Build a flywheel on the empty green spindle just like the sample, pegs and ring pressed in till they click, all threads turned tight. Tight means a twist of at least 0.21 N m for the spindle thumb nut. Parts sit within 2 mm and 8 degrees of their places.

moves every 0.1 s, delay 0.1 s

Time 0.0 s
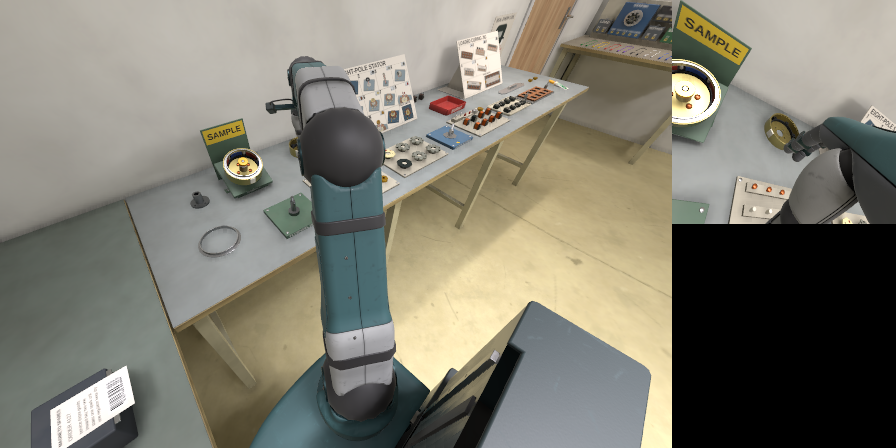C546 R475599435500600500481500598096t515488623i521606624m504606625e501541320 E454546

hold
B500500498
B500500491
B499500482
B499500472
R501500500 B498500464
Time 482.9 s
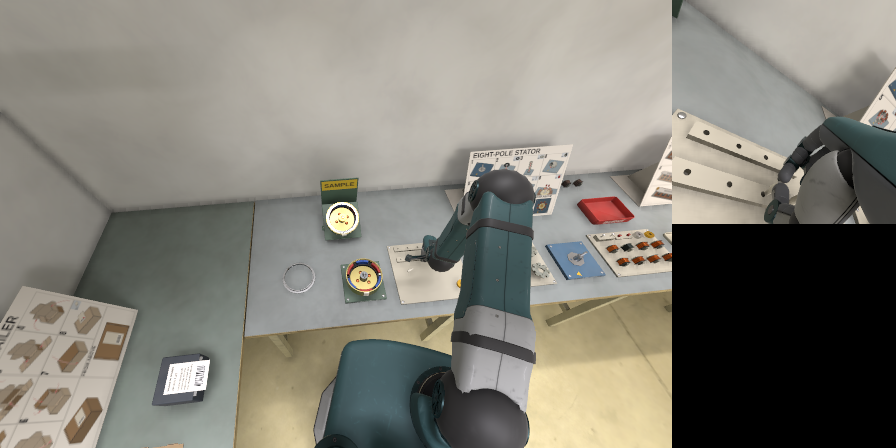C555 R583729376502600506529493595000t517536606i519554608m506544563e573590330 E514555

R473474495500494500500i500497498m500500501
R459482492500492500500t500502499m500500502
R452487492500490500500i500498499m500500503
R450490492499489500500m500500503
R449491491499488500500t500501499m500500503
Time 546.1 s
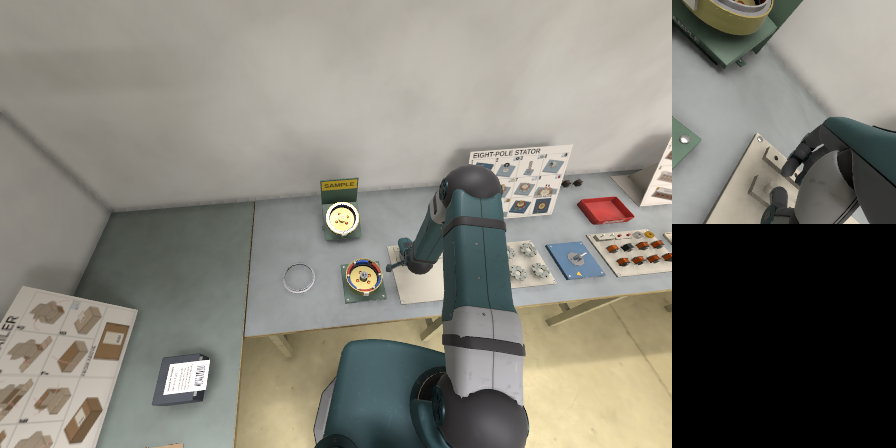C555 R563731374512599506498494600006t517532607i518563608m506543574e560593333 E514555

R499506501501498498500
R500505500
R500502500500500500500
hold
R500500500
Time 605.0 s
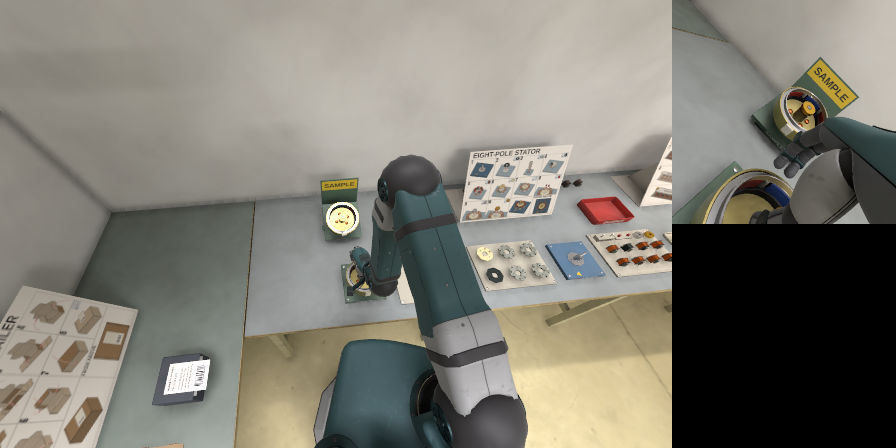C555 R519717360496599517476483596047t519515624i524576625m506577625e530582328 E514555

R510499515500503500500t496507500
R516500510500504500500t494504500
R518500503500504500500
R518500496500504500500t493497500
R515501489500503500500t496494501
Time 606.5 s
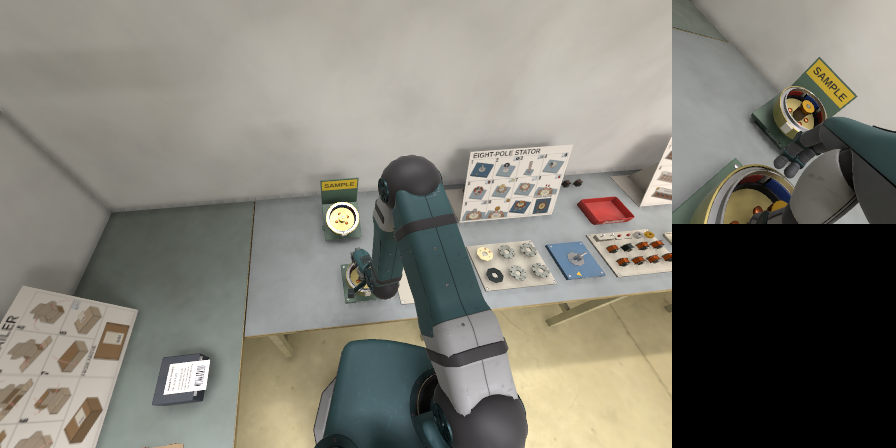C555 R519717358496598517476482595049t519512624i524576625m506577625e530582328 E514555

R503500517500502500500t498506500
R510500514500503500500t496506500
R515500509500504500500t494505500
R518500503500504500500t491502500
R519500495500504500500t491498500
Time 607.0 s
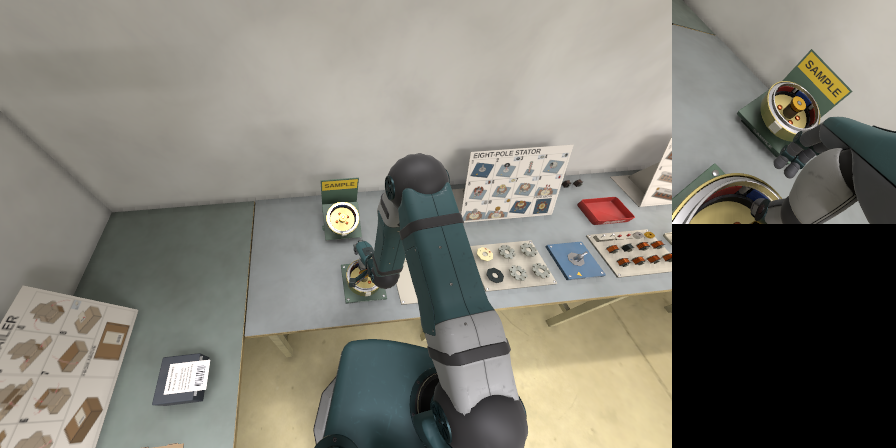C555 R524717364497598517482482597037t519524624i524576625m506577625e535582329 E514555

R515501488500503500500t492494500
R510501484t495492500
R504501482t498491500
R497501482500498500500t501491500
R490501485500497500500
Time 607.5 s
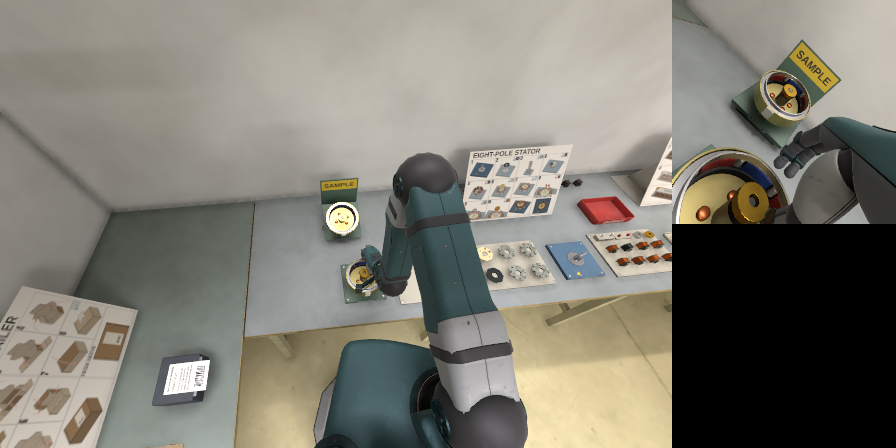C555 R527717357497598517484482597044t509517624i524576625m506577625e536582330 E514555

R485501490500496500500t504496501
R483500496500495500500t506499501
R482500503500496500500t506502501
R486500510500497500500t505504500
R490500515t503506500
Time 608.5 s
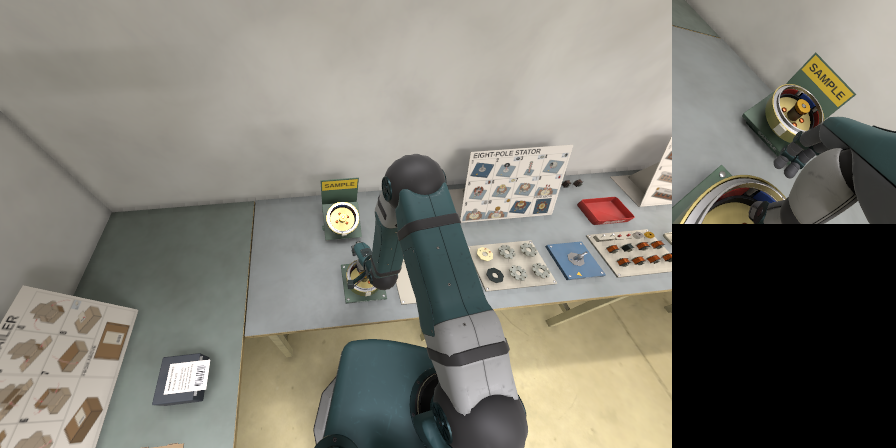C555 R522717364497598517480483596039t521522624i524576625m506577625e533582329 E514555

Rt492498500
Rt493495500
Rt495494501
R501501499t496493501
R505501497500501500500t498492501
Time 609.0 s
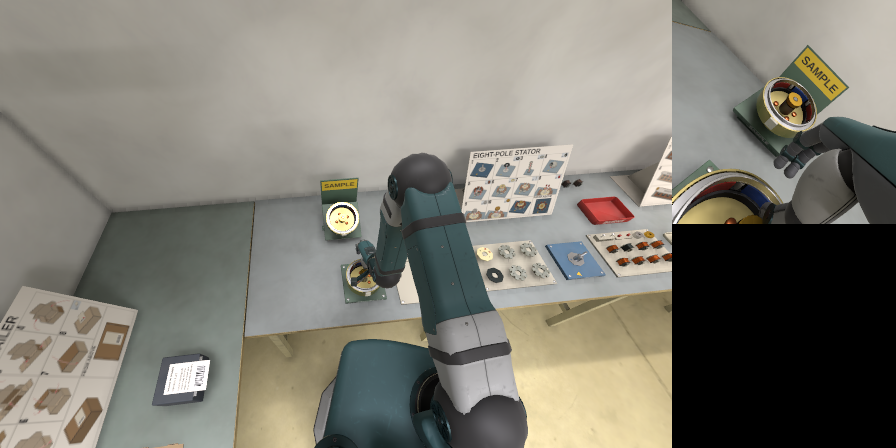C555 R524717365497598517482483597039t512522624i524576625m506577625e535582329 E514555

R511500493500502500500t500492501
R513500488500503500500t501491501
R511501484t502490501
R504501481500500500500t503490500
R497501482500498500500t504492500
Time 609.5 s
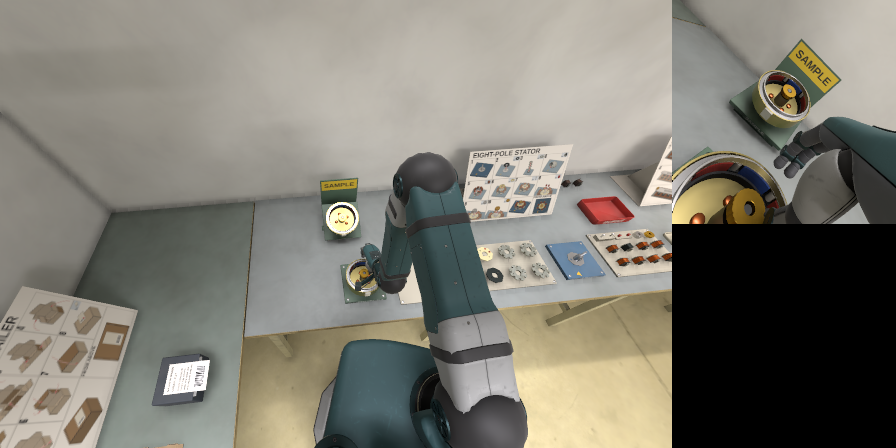C555 R528717359497598517484483597046t511515624i524576625m506577625e536582330 E514555

R491501485500497500500t505495500
R486500490500496500500t505499500
R483500497500495500500t504502500
R482500504500496500500t502504500
R485500509500497500500t500506500
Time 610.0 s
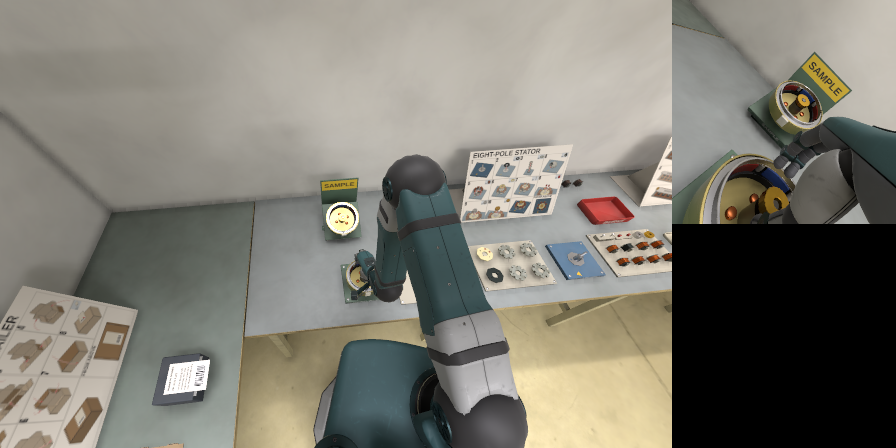C555 R521717355496598517477483596050t517511624i524576625m506577625e531583329 E514555

R490500514t499507500
R497500517500500500500t498507500
R504499517500502500500t497507500
R510500514500503500500t496506499
R515500509500504500500t494504499
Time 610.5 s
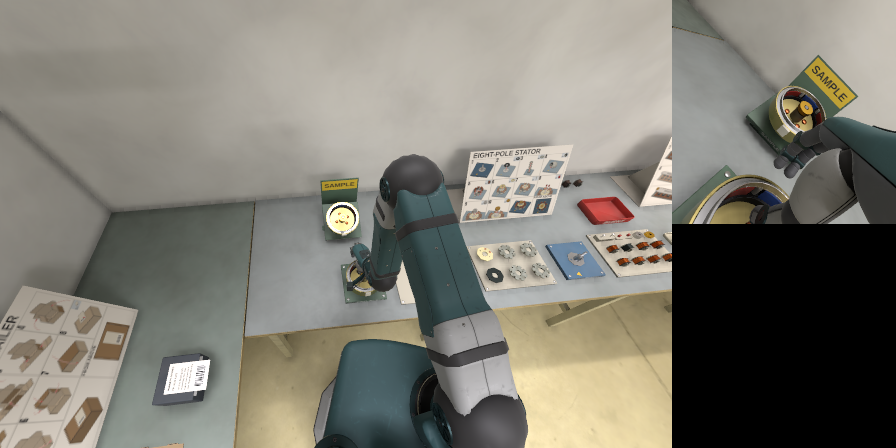C555 R521717363496598517479483596042t519520624i524576625m506577625e532582329 E514555

R518500503500504500500
R518500496500504500500t494498500
R515500489500503500500t496495500
R511501484500502500500t497493501
R504501482500500500500t499491501
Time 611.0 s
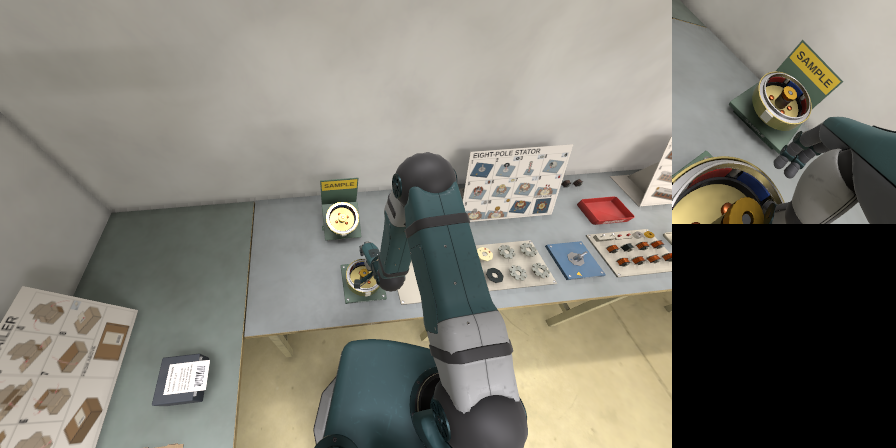C555 R528717361497598517485483597038t511523623i524576625m506577625e537582329 E514555

R497501483500498500500t501492501
R490501485500497500500t503493501
R485500490500496500500t505496501
R483500496500495500500t507498501
R482500504500496500500t507501500
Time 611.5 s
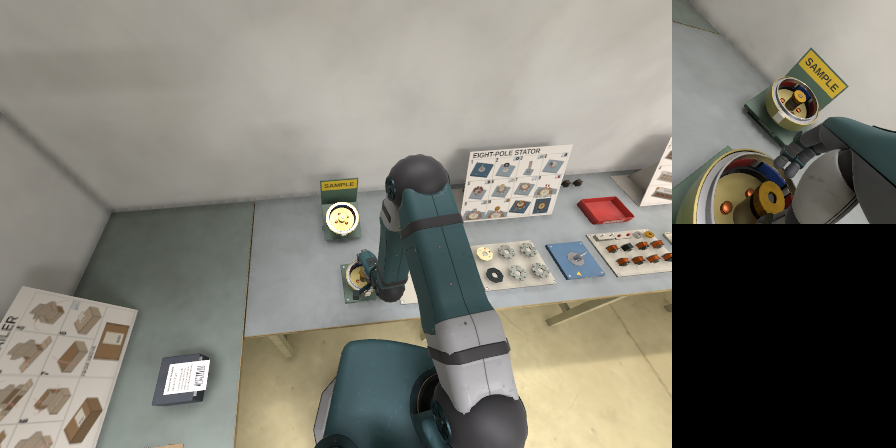C555 R523717355497598517479483596050t512511625i524576625m506577625e532583329 E514555

R485500510500497500500t505504500
R490500515t503506500
R497500517t501507500
R504500516500502500500t499507499
R510499514500504501500t496506499
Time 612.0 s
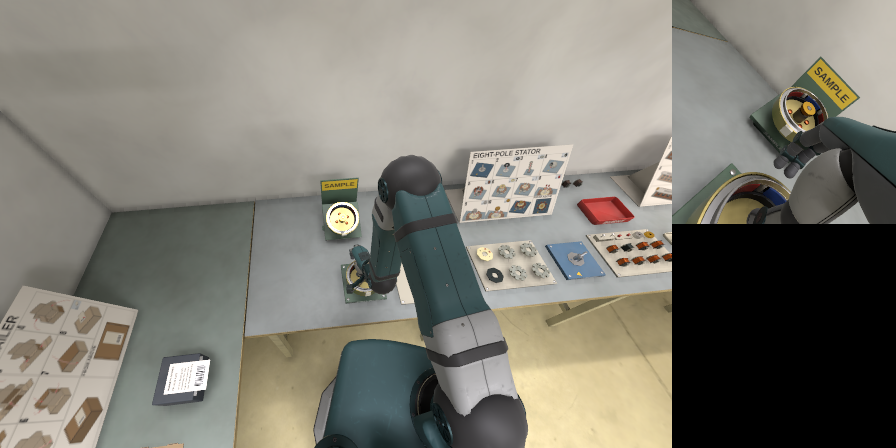C555 R519717362496599517477483596046t522516625i524576625m506577625e531582329 E514555

R515500510500504500500t494505499
R518500503500504500500t491501500
R518501495500504500500t491498500
R515501489500503500500t492495501
R511501484t495492501
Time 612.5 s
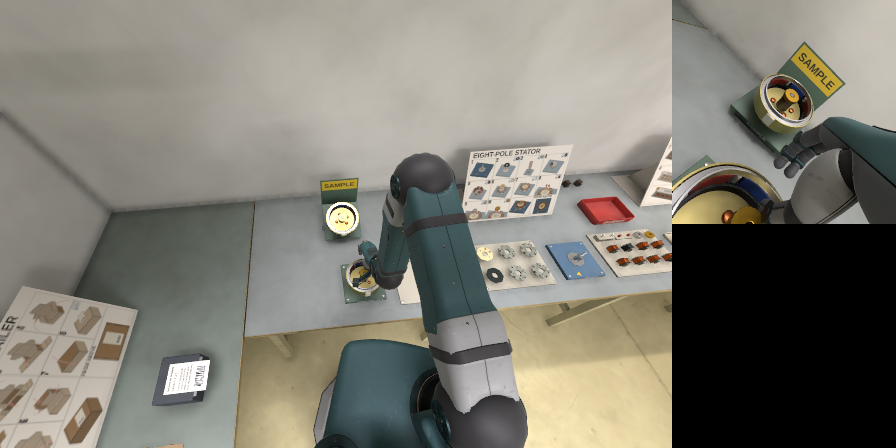C555 R527717363497598517484483597036t513525623i524576625m506577625e536582329 E514555

R504501482t498491501
R497501482500498500500t500492500
R490501485500497500500t502493500
R485500490500495500500t504496500
R483500497500495500500t506499501
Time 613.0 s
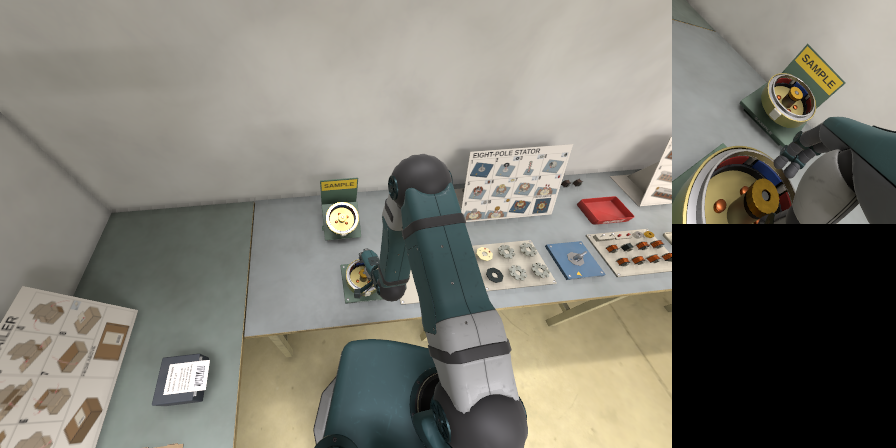C555 R525717355497598517481483597049t510513624i524576625m506577625e533583329 E514555

R482500503500496500500t506502501
R485500510500497500500t505504501
R490500515t503506500
R497500517t501507500
R504499517500502500500t499509499
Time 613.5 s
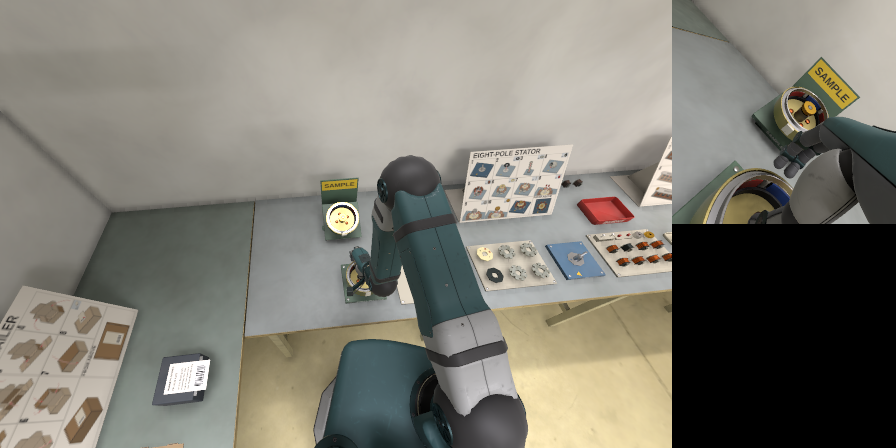C555 R519718360496599517476483596049t519512625i524576625m506577625e530582329 E514555

R510499515500504500500t497508499
R515500510500504500500t494506499
R514500505500503500500t492502500
R509500501500502500500t492498500
R503501499t494496500
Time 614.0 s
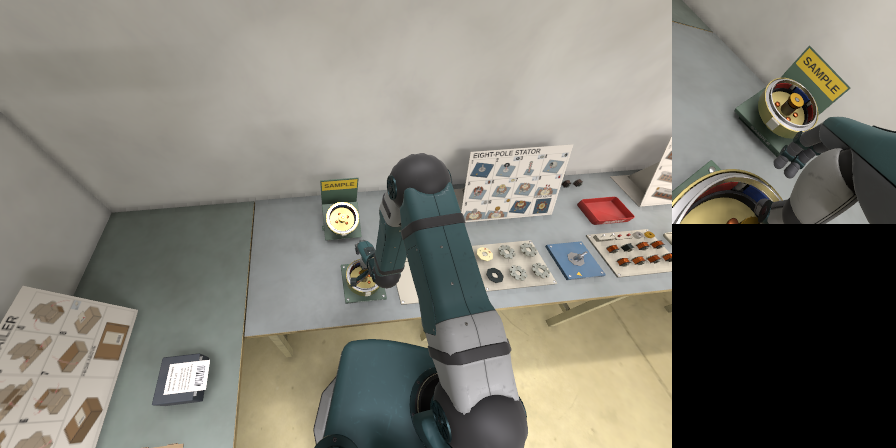C555 R524717364497599517482483597038t515523624i524576625m506577625e534582329 E514555

Rt496495500
Rt498494500
R504500498500501500500t499493501
R510500494500502500500t500492501
R513500489500502500500t500491501
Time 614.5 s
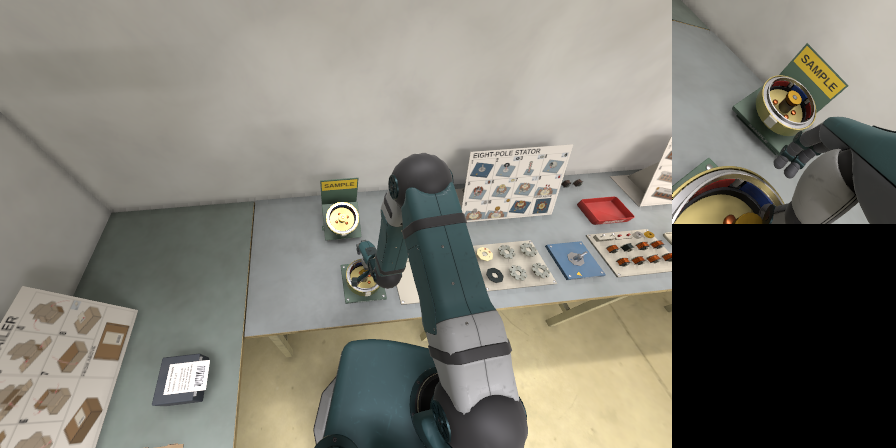C555 R526717364497599517483483597039t513522624i524576625m506577625e536582329 E514555

R511501484500502500500t501490501
R504501481500500500500t502490501
R497501482500498500500t504491500
R490500486500497500500t505495500
R485500491500496500500t505498500
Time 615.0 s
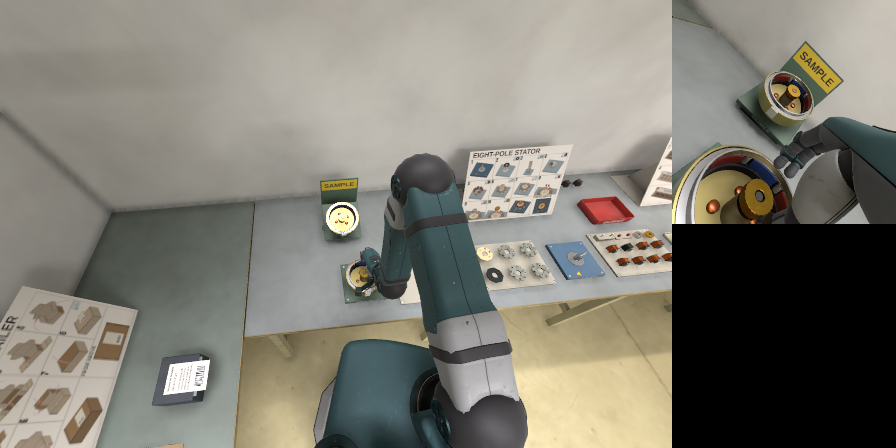C555 R526717356497599517482483597050t513511624i524576625m506577625e535583329 E514555

R483500497500496500500t504502500
R483500503500496500500t503503500
R486500509500497500500t501505500
R490500514t500506500
R496500516t499506500
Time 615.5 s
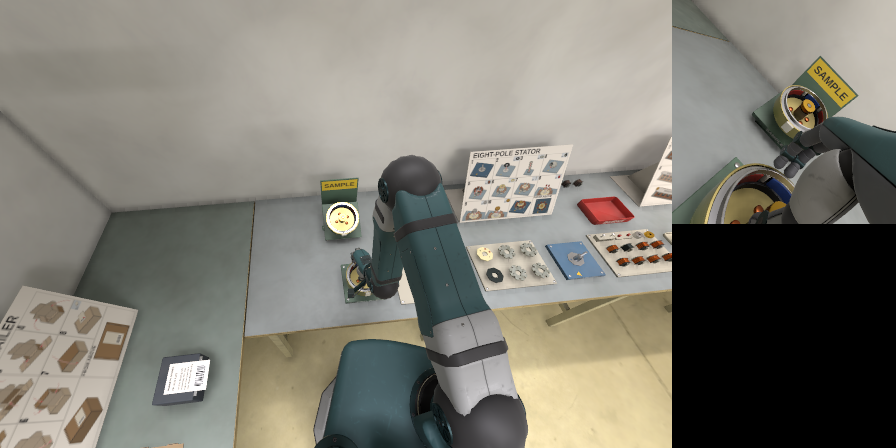C555 R519718358496599517476483596049t518512624i524576625m506577625e530582328 E514555

R503500517500502500500t498507500
R510500515501503500500t496506500
R516500510501504500500t494505500
R518500503500504500500t492502500
R518500495500504500500t492498500
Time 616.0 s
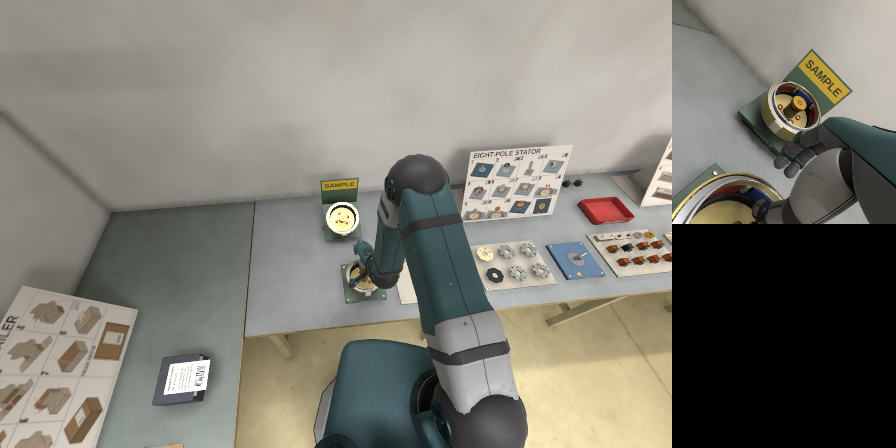C555 R524717364497598517482482597038t518524624i524576625m506577625e534582329 E514555

R515501489500503500500t494495500
R511501484500502500500t496493500
R504501482t499491500
R497501482500498500500t501492500
R490501485500497500500t503494500
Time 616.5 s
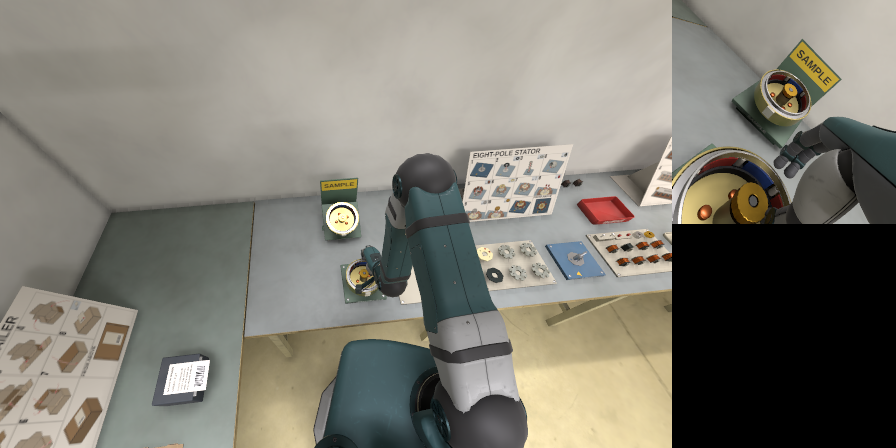C555 R527718357497598517484482597044t509517624i524576625m506577625e536583330 E514555

R485500491500496500500t505496501
R483500497500495500500t506499501
R482500504500495500500t506502501
R485500510t505505500
R490499514t503506500
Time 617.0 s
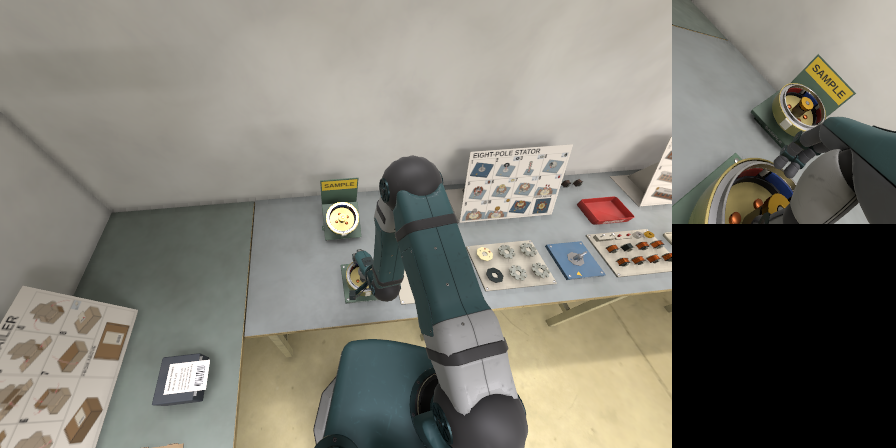C555 R520718357496598517476483596050t517511625i524576625m506577625e530583329 E514555

R497500517t501507499
R504500517500502500500t499506499
R510500514500503500500t497505499
R515500509500504500500t494504500
R518500502500504500500t492501500
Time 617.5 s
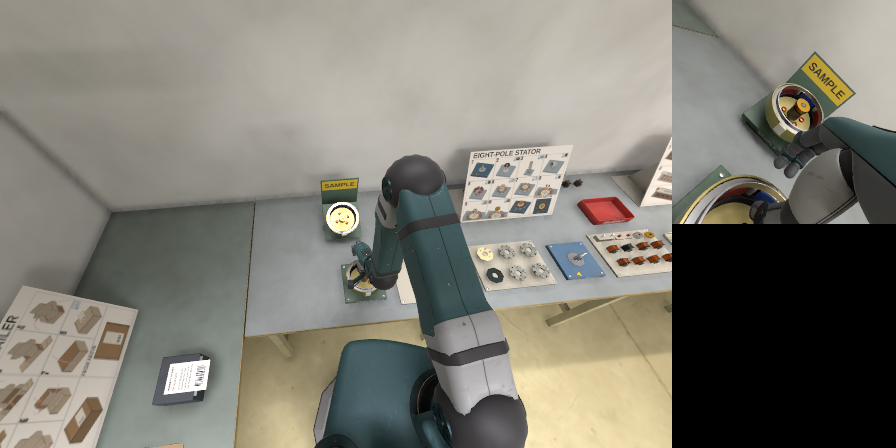C555 R522718364496598517481483597040t521522624i524576625m506577625e533582329 E514555

R519501496500504500500t491498501
R515501489t492495501
R510501484500501499500t495493501
R504501482t498492500
R497501482500499500500t501492500
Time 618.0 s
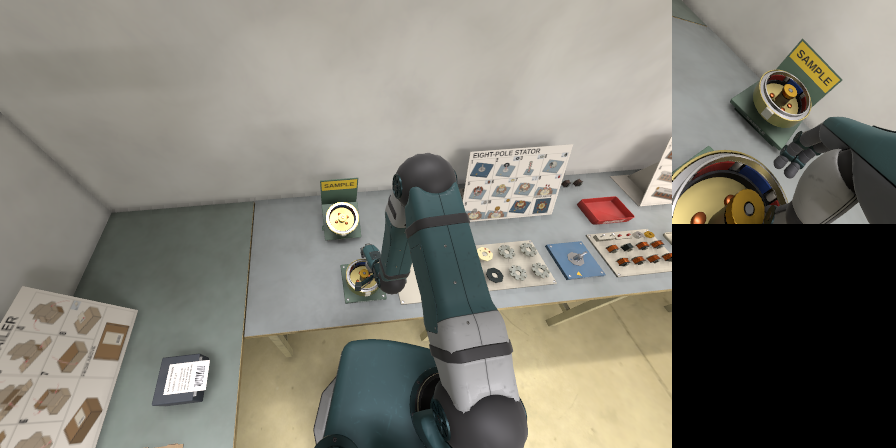C555 R528718359497598517484482597042t510520624i524576625m506577625e537583330 E514555

R490500485500497500500t503494500
R485500490500496500500t505497501
R483500497500495500500t506500501
R482500504500496500500
R485500510500497500500t504504500
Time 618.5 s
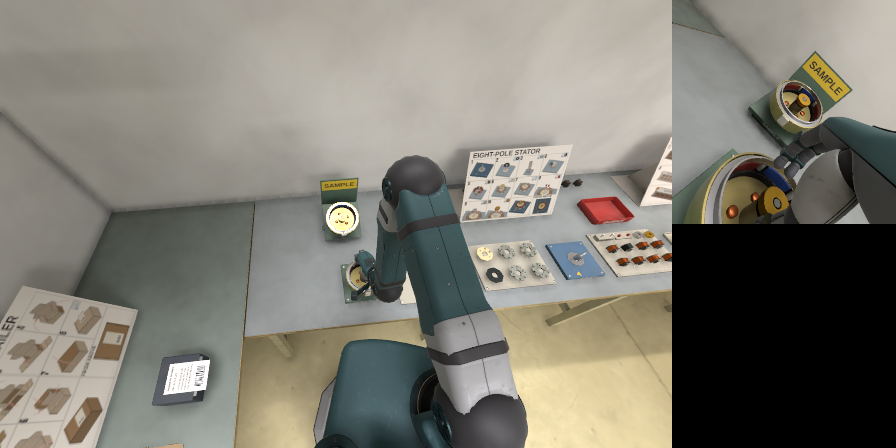C555 R521718355496598517477483596051t514511625i524576625m506577625e531583329 E514555

R490500514t503506500
R497500517t501508499
R503499518500502500500t499509499
R510500515500503500500t496508499
R516500510500504500500t494506499
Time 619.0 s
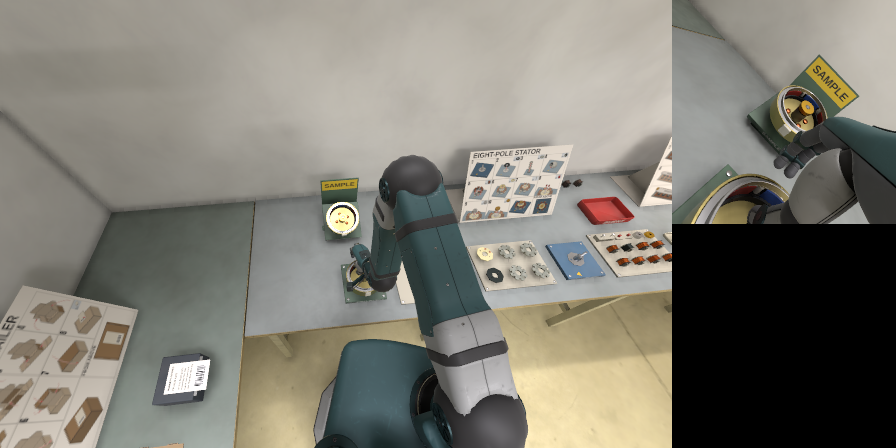C555 R521718363496599517478483596042t521519624i524576625m506577625e532582329 E514555

R515500505500504500500t492502500
Rt492498500
Rt494496501
Rt497495500
Rt499495501
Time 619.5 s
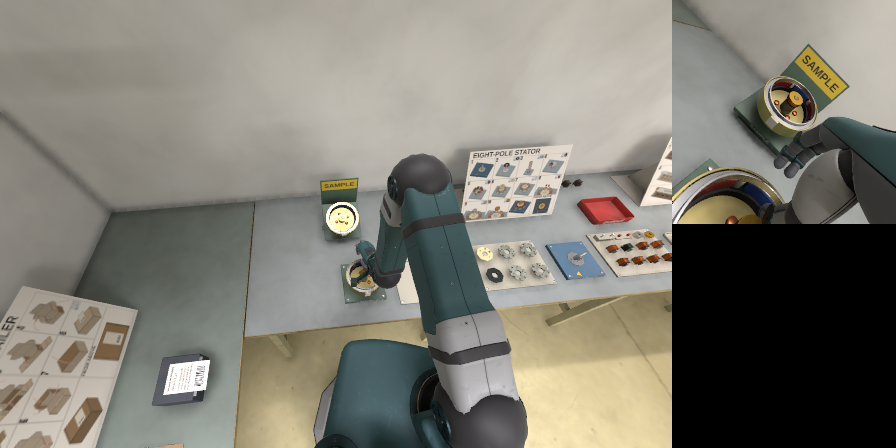C555 R524718364497599517482483597039t513522624i524576625m506577625e535582329 E514555

R501496500t501497500i500498500m500498500
R501489501500499498500t502496501
R500487496501493493500
R499493487501485486500t502499500
R498499479502479481500t501501500
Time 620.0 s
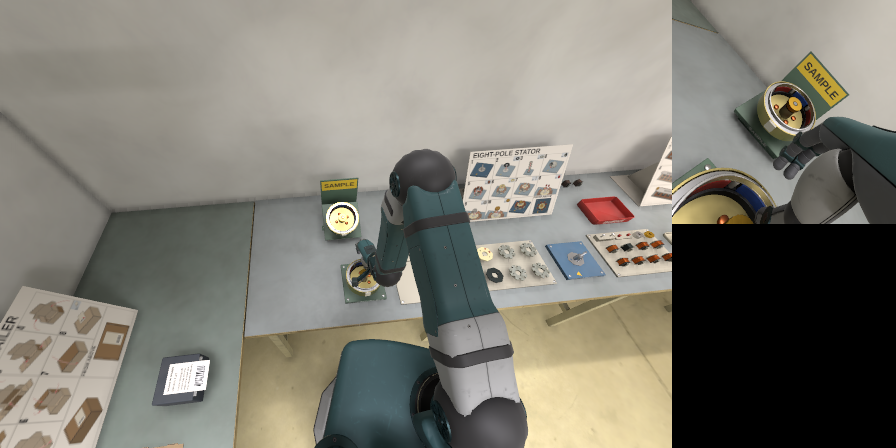C555 R524714362505598518470485594041t515518625i524574625m506575625e534578327 E514555

R497501475502476479500
R498503476502478481500
R498507481501482485500
R499512488500489490500
R500514495500495496500
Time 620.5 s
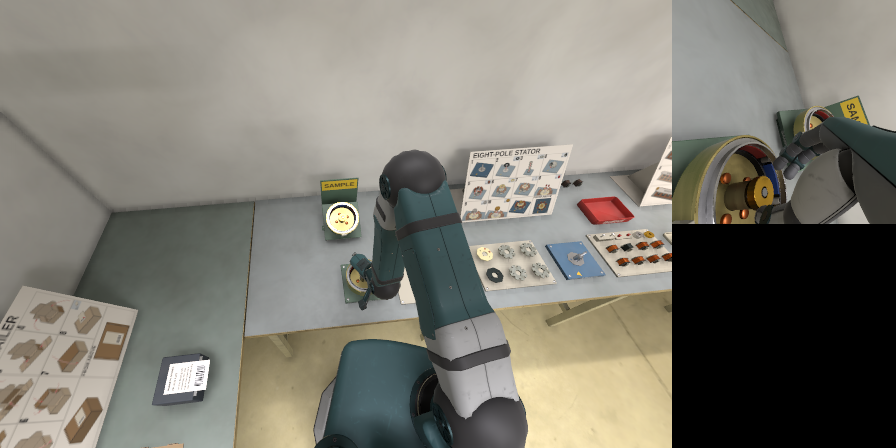C555 R524717352526593526436496577040t515519624i524574625m506575625e530579327 E514555

R500511499
hold
R499501500
hold
hold
Rt500505500i500495500m500496500
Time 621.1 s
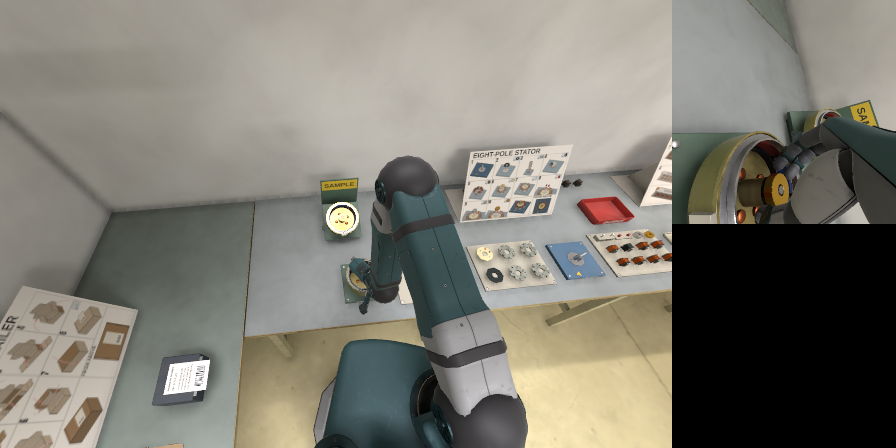C555 R524719352527593527436497576040t515519624i524574625m506575625e529583328 E514555

hold
Rt500505500m500496500
Rt500499500i500495500m500496500
Rt500499500m500496500
Ri500495500m500496500
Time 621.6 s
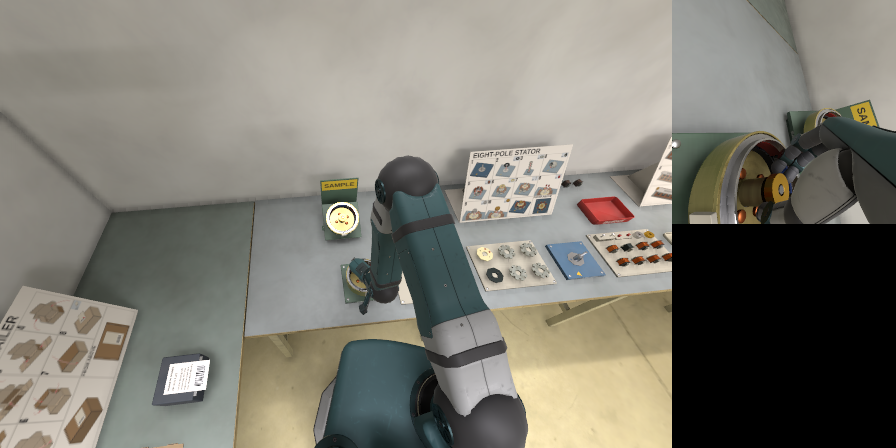C555 R524719352526593526436497576031t515522625i524567625m506568625e529583328 E514555

Ri500495500m500496500
Ri500495500m500496500
Ri500501500m500496500
Rt500503500i500499500m501500500
Rt501518496i499492498m500494498
Rt503532490i498484495m499488494
Rm499487494
Rt502530490i497483494m499485494
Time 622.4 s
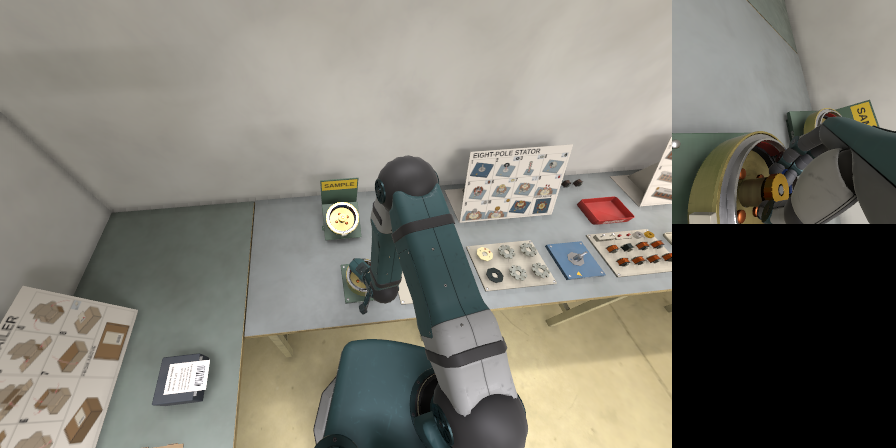C555 R524720352527593526436497576024t516525624i525563626m506564625e529583328 E514555

hold
Rt502531489m500485494
R501499501499503502500t503534486i496481493m500483492
R501499502496507505500t504538484i496479492m499481491
R501499502494512509500t504539482i496478491
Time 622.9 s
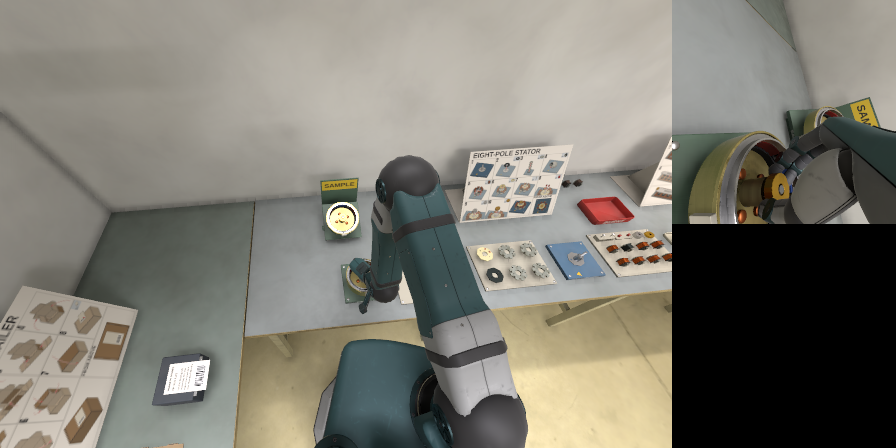C555 R525720352525594523439497579023t516525624i524563626m507564625e530582328 E514555

R502499503493515511500t504539483
R503499503493518513500m500480491
R503499503494521515500
R503499502494524517500
R503499501495525518500t505533487i496482493m499484493
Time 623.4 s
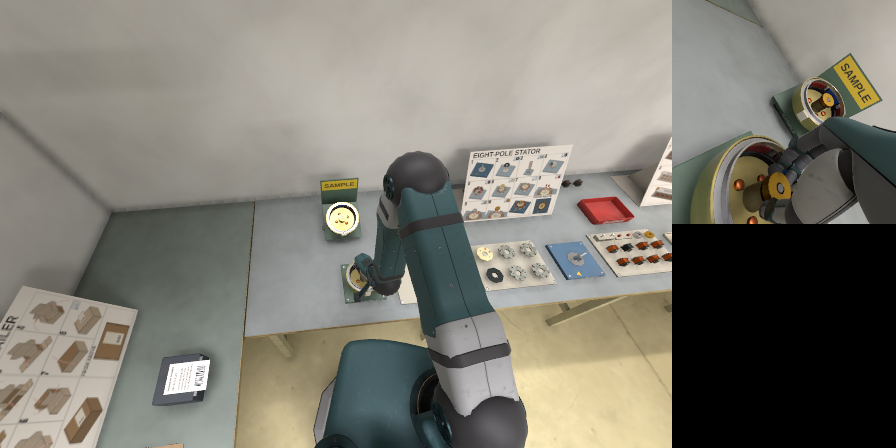C555 R525719352505600506471496596022t513526624i525562626m507564625e533580328 E514555

R504500501497525518500t506528490i496485494m498486494
R504500500499524518500
R503500500500522517500t507529490
R503500499501520516500m500488495
R503500499502517514500
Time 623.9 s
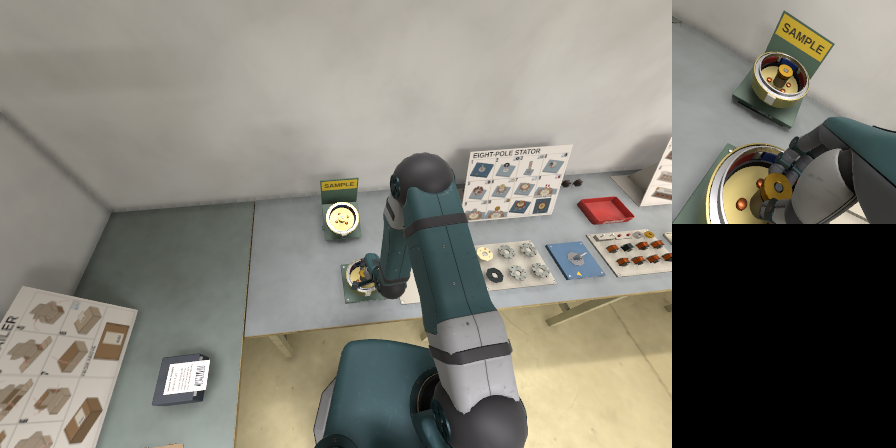C555 R525719352476597507513496599023t514525624i524563626m505563624e536583330 E514555

R502501499502514512500i497484494
R501500499502510509500
hold
Rt505533488i497482493m500487495
Rt505537485i496480492m500485494
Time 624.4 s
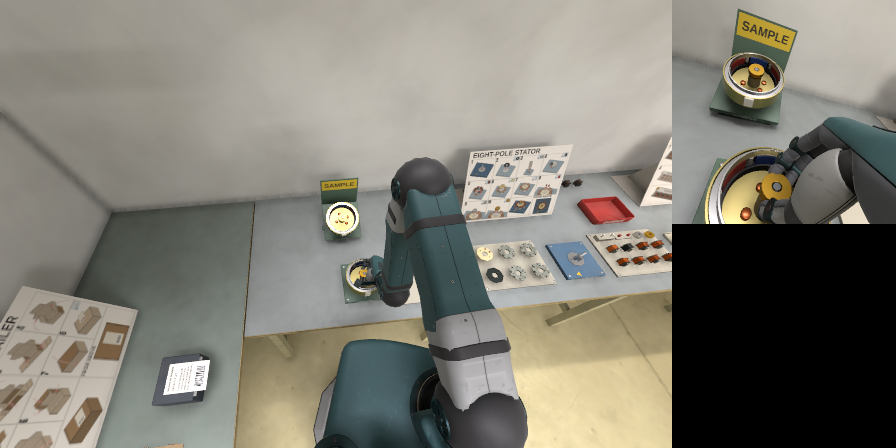C555 R526719352465593513528497596022t515525624i524563626m506562624e537586331 E514555

Rt506540482i496478491m500483493
Rt505534487i496481493m499487495
Rt504529490i497484494m499489496
Rt504531489i497483493m499488496
Rt502516496i499491497m500494498
Rt501500500i501500500m501500500
Rt500498500i500503500m501502500
Rt500496500i500504500m501504500
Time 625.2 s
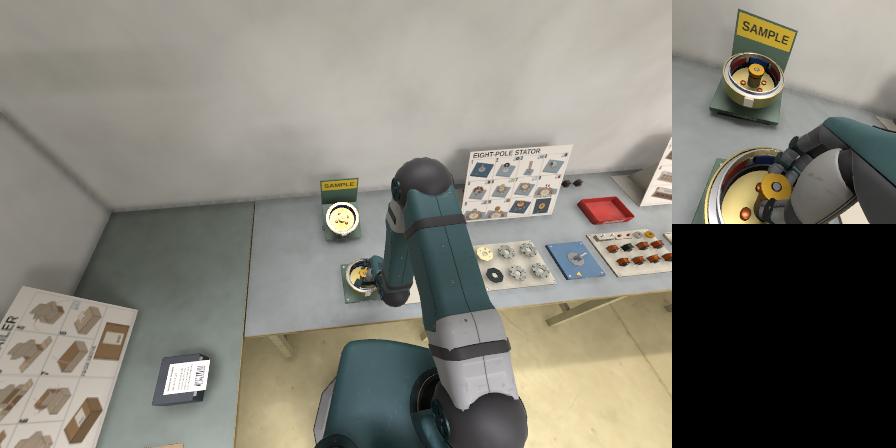C555 R526719352465593514528497596025t515523625i525563626m506563624e537586331 E514555

Rt500492499i500512499m501511500
Rt500494500i499511500m500513501
Rt500498500i499507500m500508501
Rt500502500m500502501
R499500500499496496500
